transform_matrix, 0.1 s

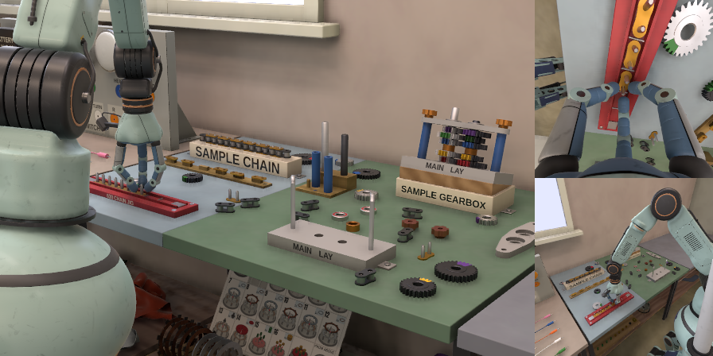R 351 250 37, 0 2 -100, 96 -29 0, 16, tips 0 -16 147, 14 8 147, -14 8 146. Base. Camera -628 -909 480, 73 62 -28, 64 -77 -1
matrix: 0.286 0.958 0.005 0.351 0.958 -0.286 0.015 0.250 0.016 0.000 -1.000 0.037; gripper: 0.016; thumb: 0.000 -0.016 0.147; index: 0.014 0.008 0.147; middle: -0.014 0.008 0.146
base: 0.000 0.000 0.000

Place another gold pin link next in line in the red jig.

matrix: 0.286 0.958 0.005 0.352 0.958 -0.286 0.015 0.247 0.016 0.000 -1.000 0.047; index: 0.014 0.008 0.146
